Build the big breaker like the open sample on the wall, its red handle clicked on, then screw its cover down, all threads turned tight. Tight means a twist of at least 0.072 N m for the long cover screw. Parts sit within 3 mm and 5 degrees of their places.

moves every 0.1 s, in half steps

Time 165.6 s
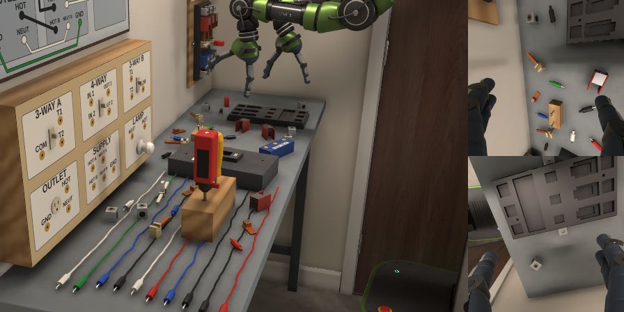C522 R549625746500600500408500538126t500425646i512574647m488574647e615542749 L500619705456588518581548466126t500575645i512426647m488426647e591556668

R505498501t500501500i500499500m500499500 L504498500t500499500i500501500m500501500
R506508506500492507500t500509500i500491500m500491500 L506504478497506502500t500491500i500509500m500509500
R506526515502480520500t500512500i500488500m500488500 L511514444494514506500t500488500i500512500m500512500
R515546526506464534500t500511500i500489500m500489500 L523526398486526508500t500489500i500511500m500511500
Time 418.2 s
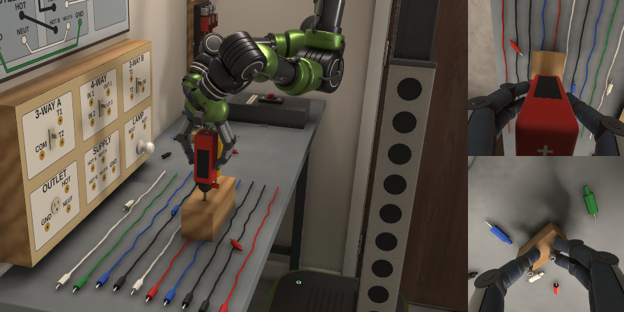C522 R480647680513598484579500561017t500484646i512518646m488517646e570582719 L491617537500600500403500526040t500529646i512472647m488472647e555583601

Rt500520490i500484494m500484494 Lt500500499i500501500m500502500
Rt500524487i500481492m500482492 Lt500485495i500511497m500510497
Rt500492503i500503502m500503502 Lt500470488i500521493m500520493
Lt500461481i500530488m500529488
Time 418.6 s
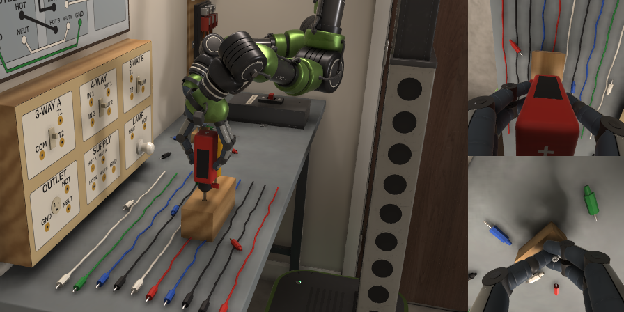C522 R479648680513598484579500561000t500498639i512506642m488506643e570582719 L491618537501600500403501526036t500527645i512474647m488474647e555583601

Lt500463482
Ri500506503 L504494502i500530488m500530488
Ri500505502 L504484502t500465483
Ri500506502 L501470502
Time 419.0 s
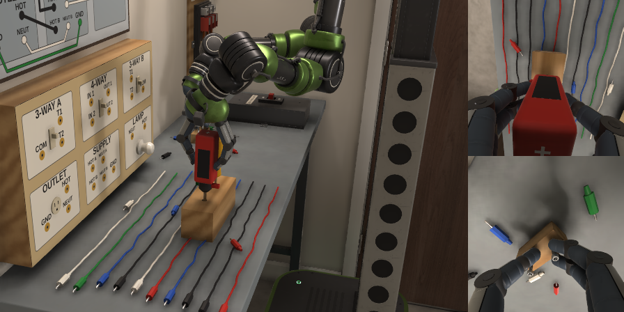C522 R479647680513598484579500561012t500484645i512512645m488514646e570582719 L491618537501600500403501526035t500526644i512474647m488474647e555583602

Ri500506502 L501446502
Ri500507502 L501428502
L503408501
Ri500507502 L503402501
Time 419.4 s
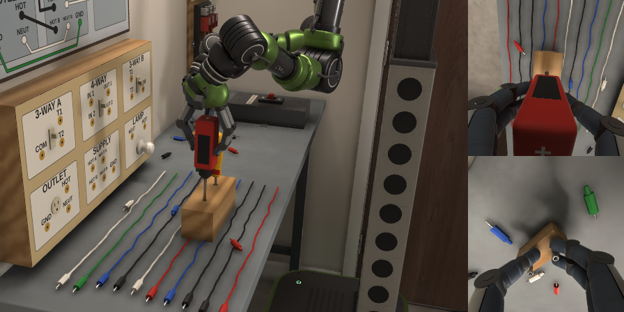C522 R479647680513598484579500561013t500484645i512514646m488514646e570582719 L491608537501600500403501526035t500526644i512474647m488474647e554582599

Ri500506503 L504424502
Ri500506503
hold
hold
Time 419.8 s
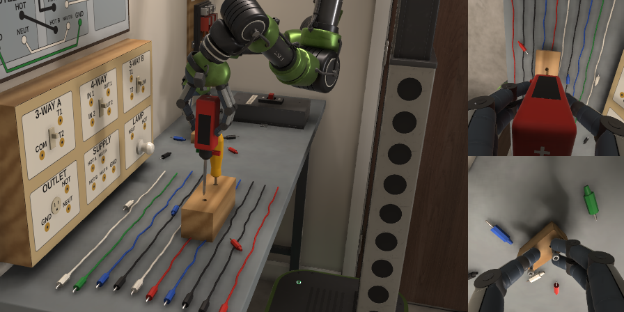C522 R479647680513598484579500561014t500484645i512515646m488514646e570582719 L491599537500600500403500526035t500526644i512474647m488474647e552581596

hold
hold
Ri500506502
L502494503
hold
hold
Ri500507502
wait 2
Rt500504500i500497501m500496500
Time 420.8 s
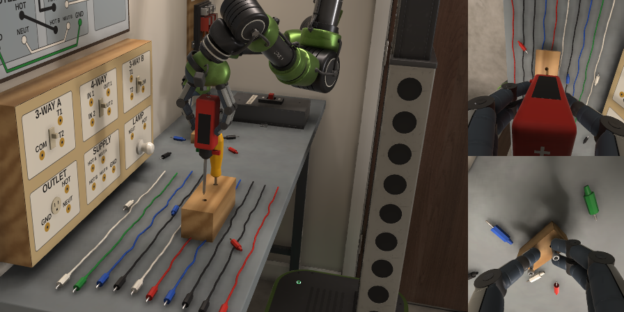C522 R479647680513598484579500561014t500484645i512515646m488514646e570582719 L491599537500600500403500526035t500526644i512474647m488474647e552581596

Ri500496500
Rt500505500i500495500m500496500
Rt500505500i500495500m500496500
Rt500505500i500495500m500496500
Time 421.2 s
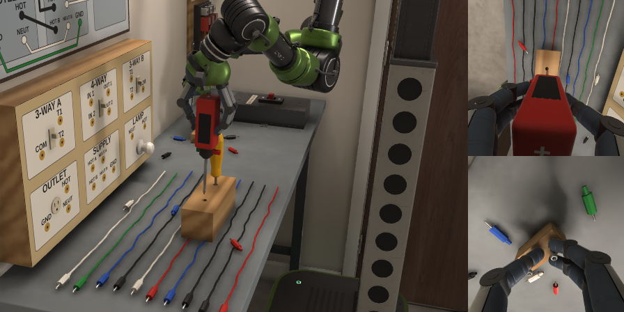C522 R480647680513598484579500561004t500490645i512511646m488510646e570582719 L491598537500600500403500526035t500526644i512474647m488474647e552581596

Rt500505500i500495500m500496500 Lt500466484i500531487
Rt500504500i500495500m500495500
Ri500495500
Rt500501500i500499500m500499500
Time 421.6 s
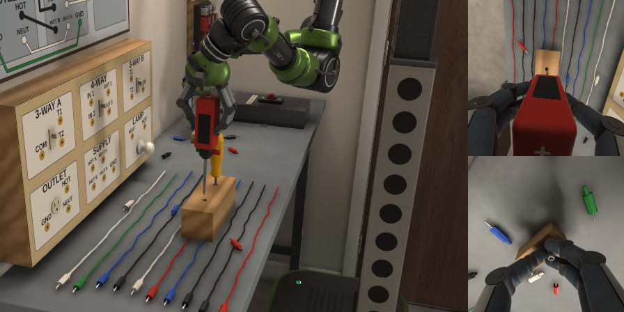C522 R480647680513598484579500561000t500494645i512506646m488505647e570582719 L491599537500600500403500526035t500526644i512474647m488474647e552581596

Rt500504498i500497499m500497499
Rt500508497i500495498m500495498
Rt500509496i500494498m500494497
hold
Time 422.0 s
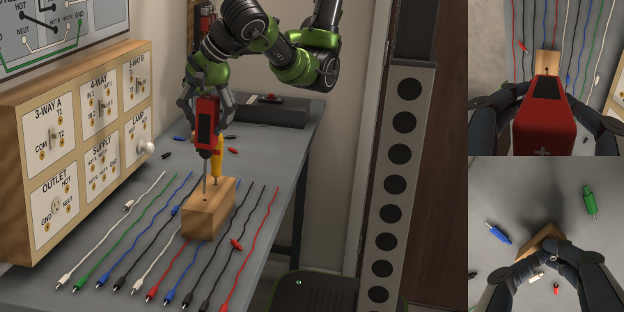C522 R480647680513598484579500561000t500498644i512504645m488504646e570582719 L491599537500600500403500526035t500526644i512474647m488474647e552581596

Rm500494497
hold
hold
hold
hold
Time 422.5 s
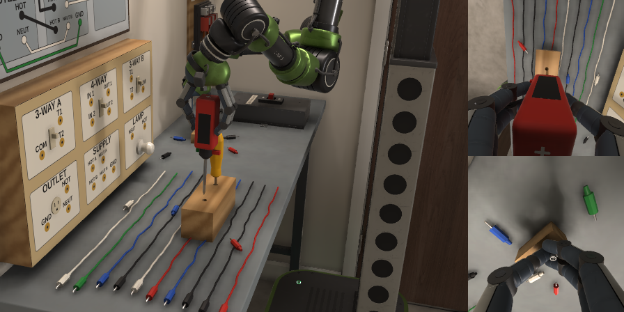C522 R480647680513598484579500561000t500498644i512504645m488504646e570582719 L491599537500600500403500526035t500526644i512474647m488474647e552581596

R503496501
R503490501
R503480501
R501468502t500503499i500498500m500496499
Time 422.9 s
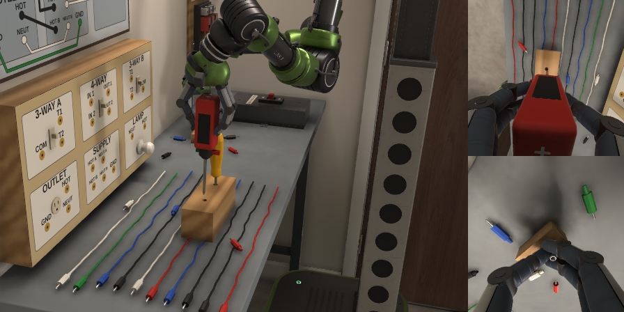C522 R480646680513598484579500561000t500498644i512504645m488504646e570582719 L491599537500600500403501526035t500526644i512474647m488474647e552581596

R501458502t500501500i500499500m500498499
R502450503
R504456502
Rm500497499
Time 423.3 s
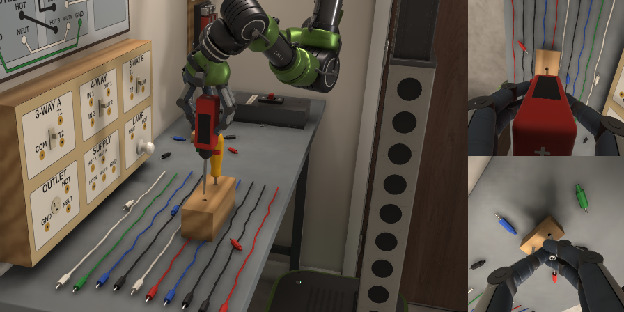C522 R480638680513598484579500561000t500497645i512504646m488505646e571582719 L491599537500600500403500526035t500526644i512474647m488474647e552581596

R503488501t500503498i500498499m500496499
Rt500502499i500499499m500497499
hold
hold
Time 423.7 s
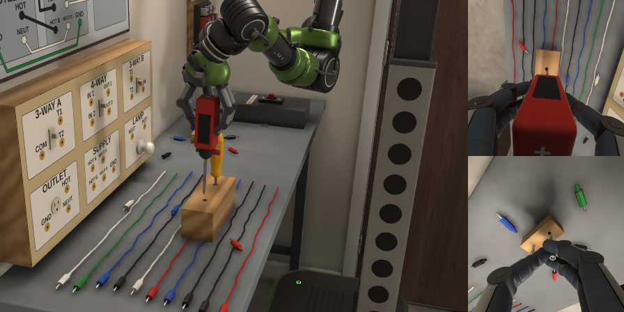C522 R480638680513598484579500561000t500497645i512505646m488505646e571582719 L491599537500600500403500526035t500526644i512474647m488474647e552581596

hold
hold
R504498502 Lt500466485m500531487
hold
hold
R502498503
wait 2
R508474509
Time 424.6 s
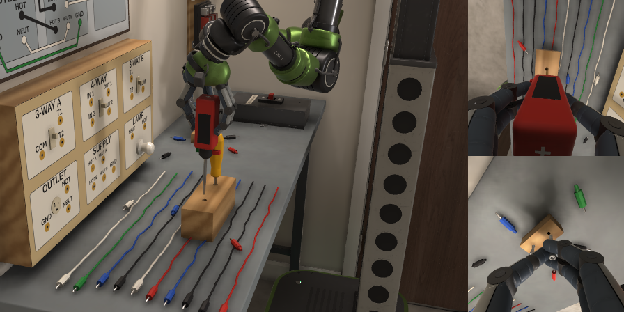C522 R480638680513598484579500561000t500497645i512505646m488505646e571582720 L491599537500600500403500526035t500526644i512474647m488474647e552581596

R514450524500498500500
R535434558500496500500
R555436595500492500500
R572450625500490500500
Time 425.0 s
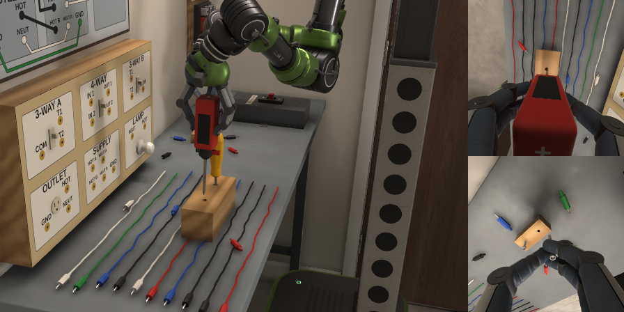C522 R484629687513598484578500562000t500497645i512505646m488505646e576583722 L491599537500600500403500526035t500526644i512474647m488474647e552581596

R580460641500488500500t500503498i500498499m500496498
R583472646500488500500t500504498i500497499
R584478648499488498500t500505498m500495498
R583488646501488497500t500506498i500496499m500494498
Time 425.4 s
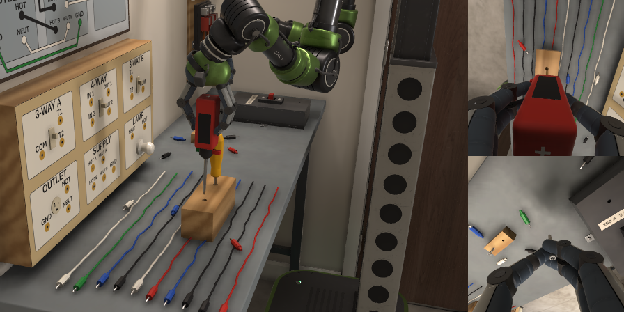C522 R497623711513598484574501567000t500497644i512503645m488504646e587585725 L491598537500600500403500526035t500526644i512474647m488474647e552581596

R579500639501488497500t500506497i500496498
R563524609502490499500t500504498i500498499m500495498
R544542574t500503499i500499500
R523540538
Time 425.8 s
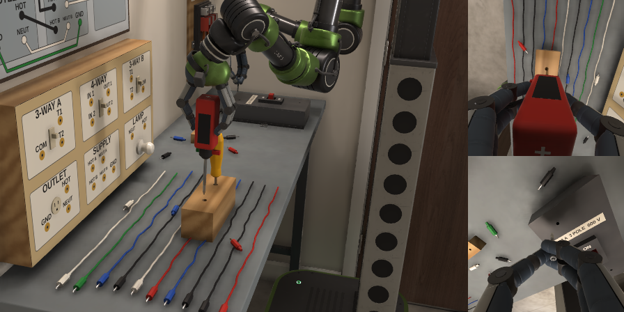C522 R507626730515598485570501571000t500498644i512503645m488504647e593585725 L491599537500600500403500526035t500526644i512474647m488474647e552581596

Rt500503499i500499500m500496498
Rt500501499i500500499m500497499
Ri500499500
Rt500502499m500496499
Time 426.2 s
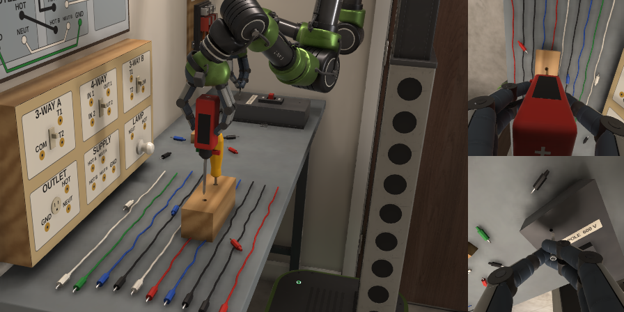C522 R508629732515598485570500572000t500497644i512503645m488505647e593585724 L491599537500600500403500526035t500526644i512474647m488474647e552581596

Rt500505498i500497499m500494498
R504500502t500504498i500498499m500495498
Rt500502499i500499499m500496498
R503502501t500501500i500501500m500498499
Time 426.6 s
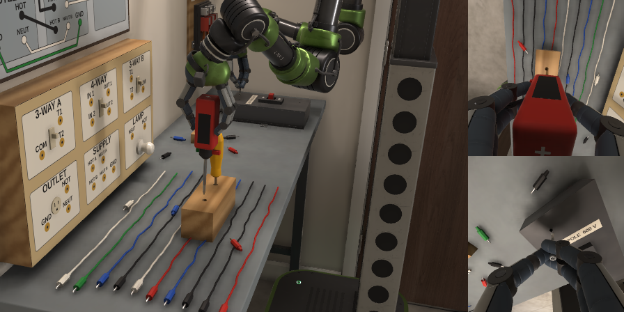C522 R508629732515598485570500572000t500497644i512503646m488504647e593585724 L491599537500600500403500526035t500526644i512474647m488474647e552581596

R503504501t500501500
R502508499 Lt500467486i500531486m500531486
R503512498
R503514498t500502499i500499500m500497499
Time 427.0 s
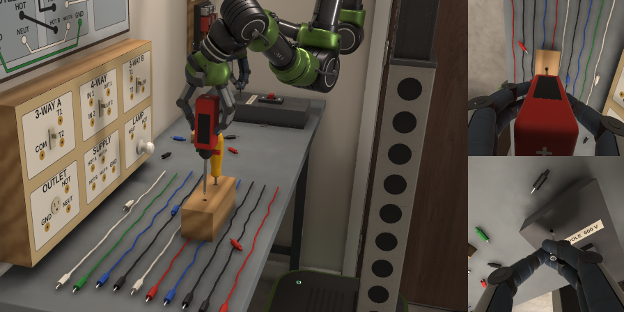C522 R508630731515598485570500572000t500497645i512504646m488504647e593585724 L491599537500600500403500526035t500527645i512474646m488475646e552581596

R503514501
R503512501m500496498
R501512502t500502499
R502512503t500499500i500501500m500498499
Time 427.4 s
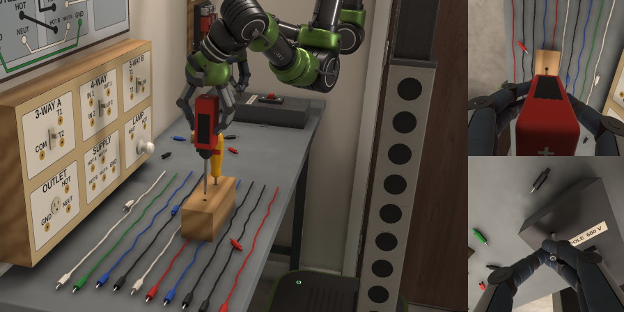C522 R508632731515598485570500572000t500497645i512503646m488504647e594585724 L491599537500600500403500526035t500527645i512475646m488475646e552581596

R502512503
R503510505
R501510506
R502508508t500501499
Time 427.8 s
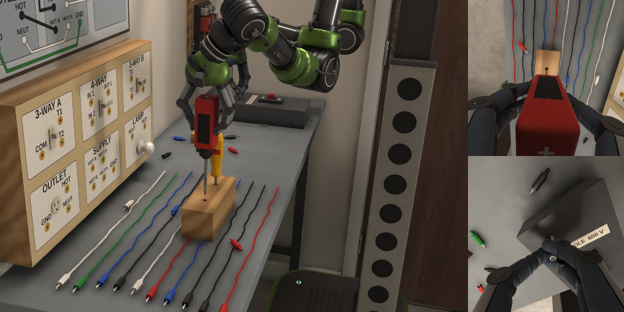C522 R508634731515598485570500572000t500496645i512503646m488504647e594585724 L491599537500600500403500526035t500527645i512475646m488475646e552581596

hold
Rm500498499
hold
hold
